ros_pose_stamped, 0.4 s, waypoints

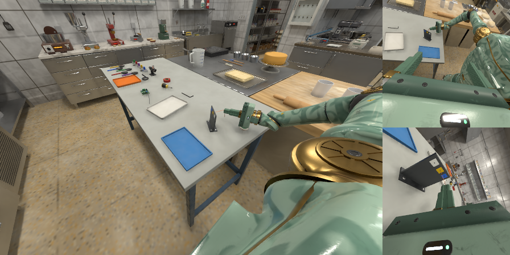R 431 -554 95, 93 36 -6, 12 -16 98, 0. L 442 56 451, -26 -83 -50, -96 28 5, 110. Camera 139 -56 473, 56 -50 -67, -67 -75 0
right_pose: {position: {x: 0.4307, y: -0.5540, z: 0.0947}, orientation: {x: 0.468, y: 0.556, z: 0.602, w: 0.331}}
right_gripper: {position: 0.0000}
left_pose: {position: {x: 0.4424, y: 0.0556, z: 0.4509}, orientation: {x: 0.530, y: -0.684, z: 0.285, w: 0.412}}
left_gripper: {position: 0.1100}

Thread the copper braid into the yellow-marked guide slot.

right_gripper: {position: 0.0018}
left_pose: {position: {x: 0.4425, y: 0.0552, z: 0.4504}, orientation: {x: 0.530, y: -0.684, z: 0.285, w: 0.412}}
